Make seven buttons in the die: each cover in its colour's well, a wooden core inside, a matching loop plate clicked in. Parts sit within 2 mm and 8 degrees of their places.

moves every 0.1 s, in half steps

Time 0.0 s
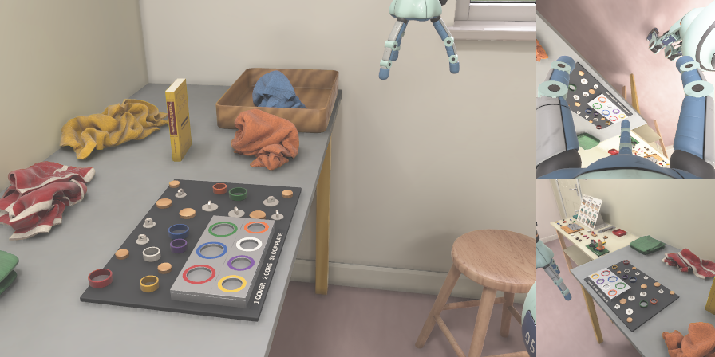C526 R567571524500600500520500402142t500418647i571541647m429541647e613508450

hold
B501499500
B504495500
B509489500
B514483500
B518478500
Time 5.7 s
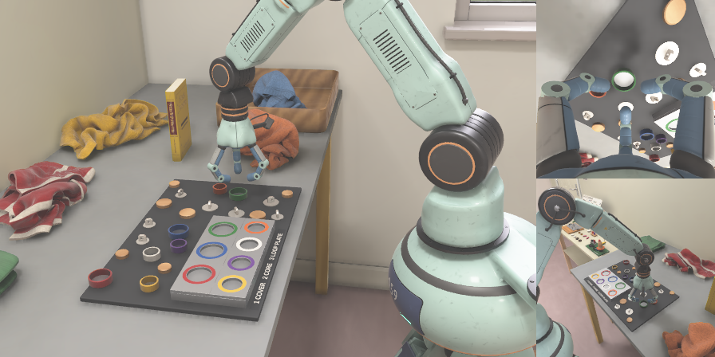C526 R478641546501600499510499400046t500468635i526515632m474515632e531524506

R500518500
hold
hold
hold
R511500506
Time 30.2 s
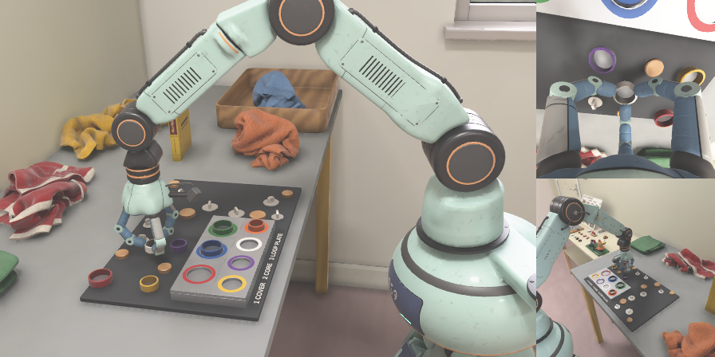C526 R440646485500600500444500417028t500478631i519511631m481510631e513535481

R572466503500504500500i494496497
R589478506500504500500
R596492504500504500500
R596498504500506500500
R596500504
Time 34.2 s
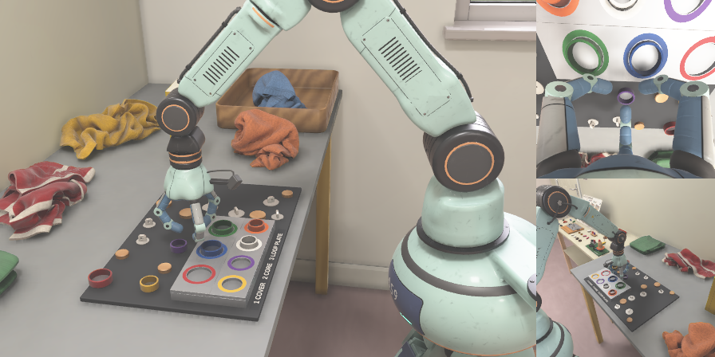C526 R456644490501600500437501422041t500471633i525514633m476514633e524525483

R448522508
R468526505
R484518502
hold
hold
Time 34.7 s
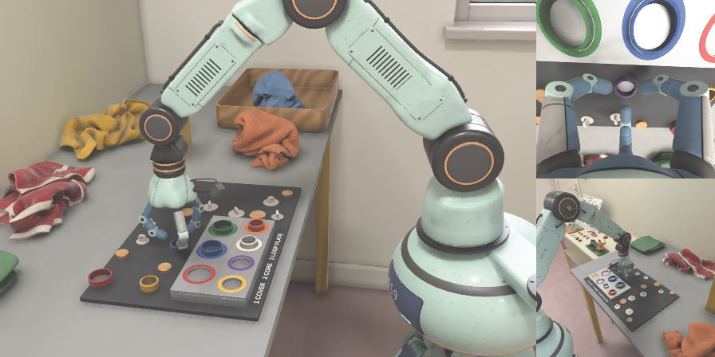C526 R450648491500600500437500422041t500471633i525514633m476514633e517531484

hold
R500510500
R500520500
R500520500
R500514500
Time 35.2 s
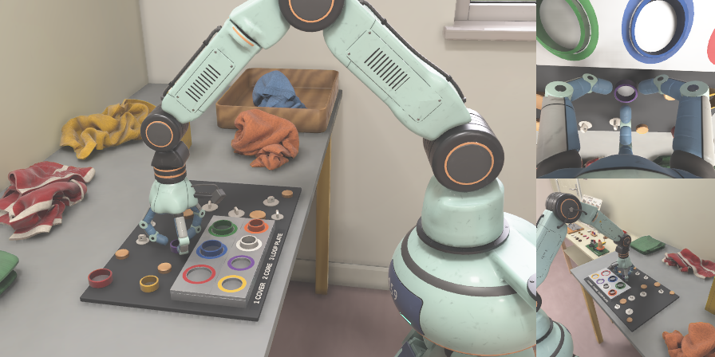C526 R450651491500600500437500422041t500471633i525514633m476514633e516532484

hold
hold
hold
Rt500505500i495498500m504497500
hold
Rt500505500i495498500m505497500
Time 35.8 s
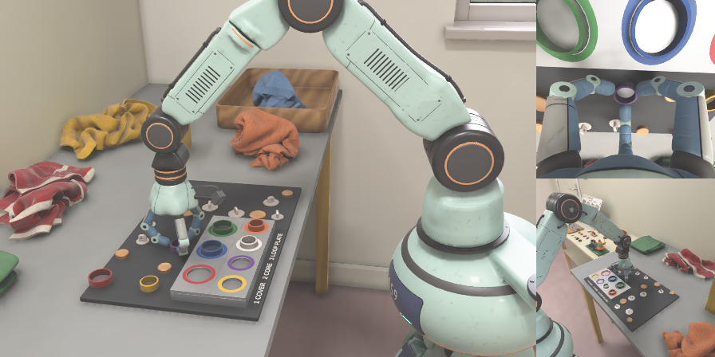C526 R450652491500600500437500422032t500476633i521512633m479512633e516532484

Rt500503500i495497500m505498500
Rt500499499i499499499m501500499
Rt500501498i496497497m504498497
Rt500504497i493496495m507496495
Rt500505497i492496495m508496495
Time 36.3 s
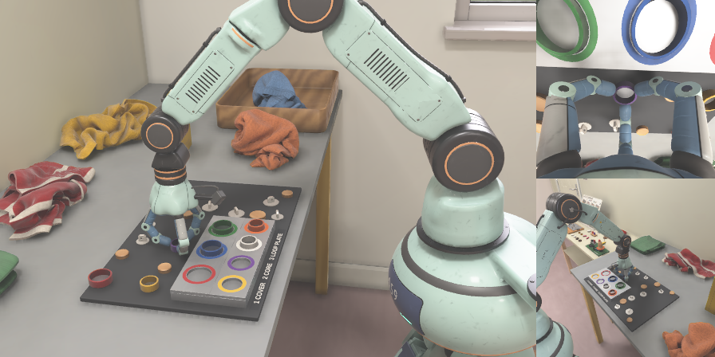C526 R450652491500600500437500422030t500476632i519511632m480511632e516532484

R500494500
R501484499m507496497
R507470496
R518454490
R536452477500498500500
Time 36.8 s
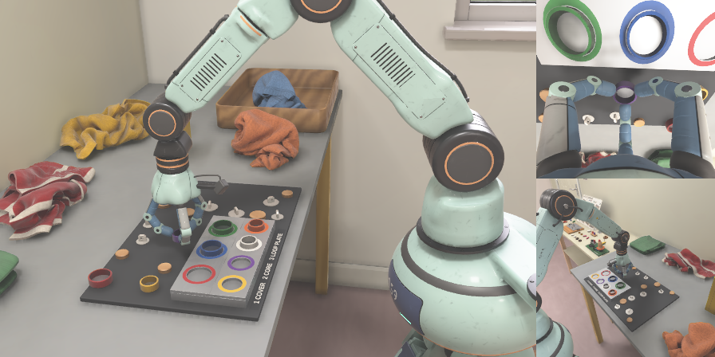C526 R453644490500600500437500422029t500477632i519511632m481510632e520528483

R562460460500496500500
R581474448
R587488445499498499500
R583502447499496499500
R579512451
